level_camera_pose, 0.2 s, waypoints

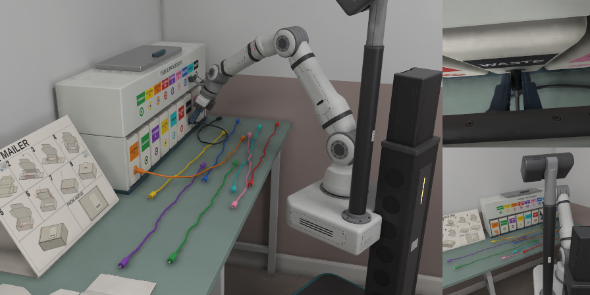R -115 641 2028, -47 87 13, 26 0 96, 14. Base. Camera 713, 0 35 94, 100 0 0
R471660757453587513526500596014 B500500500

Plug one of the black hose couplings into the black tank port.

R472660757453587513526500596029
